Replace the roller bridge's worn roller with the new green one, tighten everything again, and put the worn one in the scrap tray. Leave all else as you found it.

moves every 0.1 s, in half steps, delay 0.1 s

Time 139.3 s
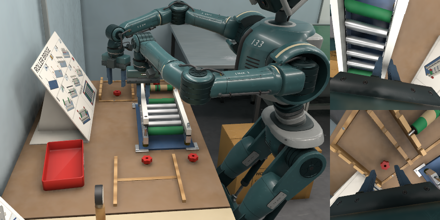C526 R454647599500600500592500460052e517578638 L484635535500600500401500489015e523591471

L500504500
L500504500
L500506500
L500506500
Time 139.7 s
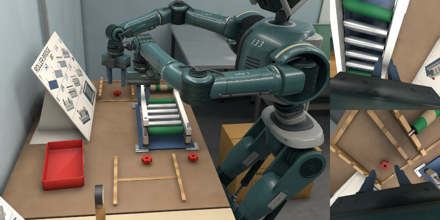C526 R454647599500600500592500460052e517578638 L484637535500600500401500489015e524591471

L500506500
L500506500
L500506500
L500506500
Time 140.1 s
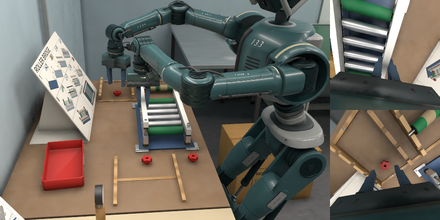C526 R454647599500600500592500460052e517578638 L484638535500600500401500489015e524592471

L500506500
L500506500
L500504500
L500504500
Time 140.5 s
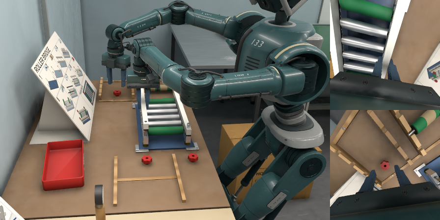C526 R454647599500600500592500460052e517578638 L484640535500600500401500489015e524593471

L500504500
L500504500
L500504500
L500504500
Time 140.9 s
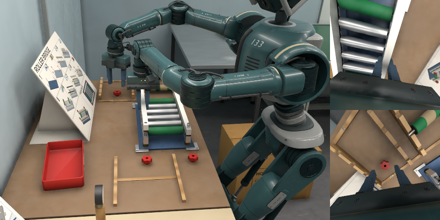C526 R454647599500600500592500460052e517578638 L484641535500600500401500489015e524593471

L500506500
L500508500
L500510500
L500510500
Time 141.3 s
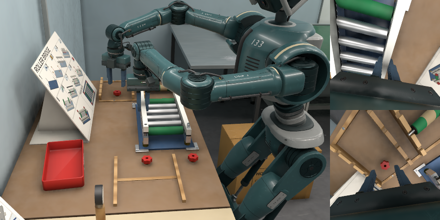C526 R454647599500600500592500460052e517578638 L484642535500600500401500489015e524594471

L500510500
L500510500
L500510500
L500510500
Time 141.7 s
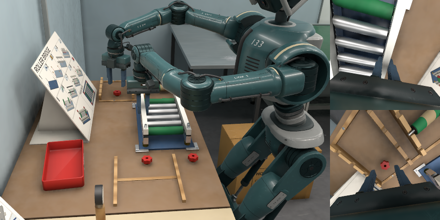C526 R454647599500600500592500460052e517578638 L484645535500600500401500489015e524595471

L500508500
hold
hold
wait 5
L500500500500500500514
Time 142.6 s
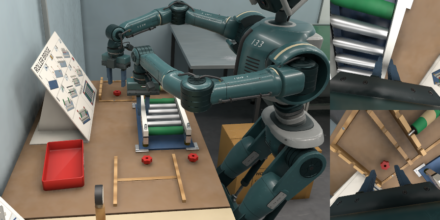C526 R454647599500600500592500460052e517578638 L484646535500600500401500489015e524596471

hold
hold
hold
hold
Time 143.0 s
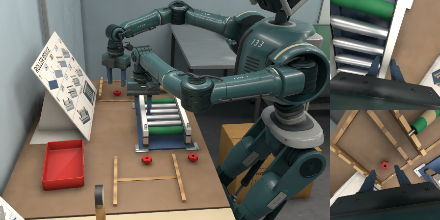C526 R454647599500600500592500460052e517578638 L484646535500600500401500489029e524596471

hold
L500478500
L500456500500498500500
L502438494500496500500
L503434482500488500523
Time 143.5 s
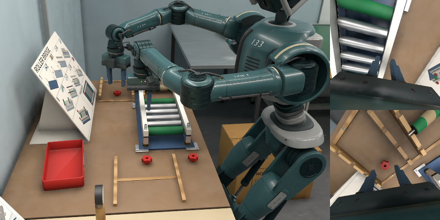C526 R454647599500600500592500460052e517578638 L485640535500600500401500488029e524594471

L504454450500470500500
L506480419500452500500
L507494405500442498500
L509498403500440498500
